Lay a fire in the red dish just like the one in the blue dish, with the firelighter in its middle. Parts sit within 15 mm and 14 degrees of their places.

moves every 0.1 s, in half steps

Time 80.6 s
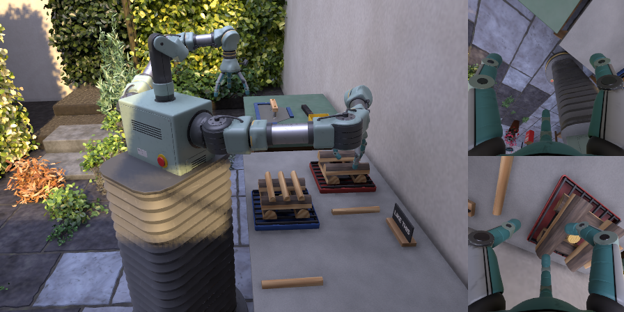C527 R607656541500600500498500600074t500448647i535520642m462522646e576599477 L494617644500600500591500459142t500582647i571459647m429459647e424566643

R494508440t500509498i496498494m511494487
R494516440500498500500t500512492i497498494m504498494
R494522440500498500500t500512490i498499498m503498495
R494528440t500511488
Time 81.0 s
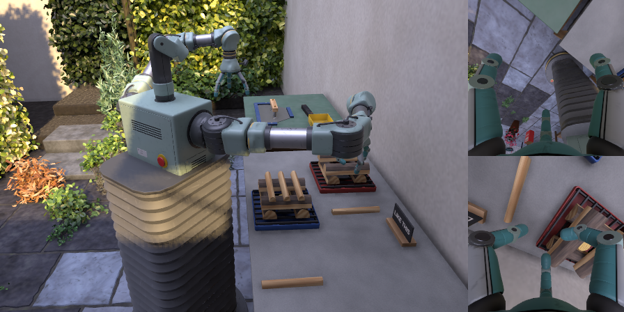C527 R606659531500600500497500600053t500462640i528516634m471517635e574601468 L494617644500600500591500459142t500582647i571459647m429459647e424566643

R492530440500498500500t500507497i497498498m504498496
R494530440500498500500t500498501i500500499m501500498
R494530440t500500499
R494530440500498500500t500501498i499499500m501499500
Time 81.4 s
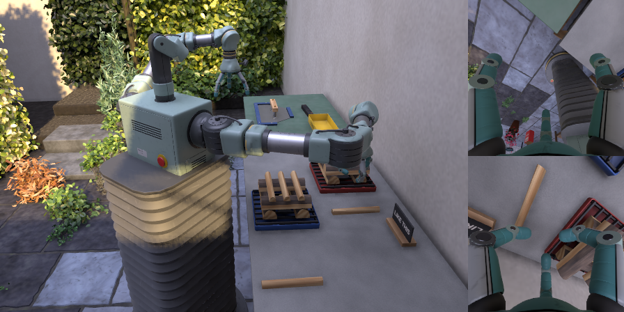C527 R606664521500600500496500600048t500465637i527515632m473516632e571604459 L494617644500600500591500459142t500582647i571459647m429459647e424566643

R494530442500498500500t500504498i495497498m505497498
R492530448500498500500t500501498i500500501m499500500
R495530454500498500500i502501501m498501501
R493530464t500500498i503502501
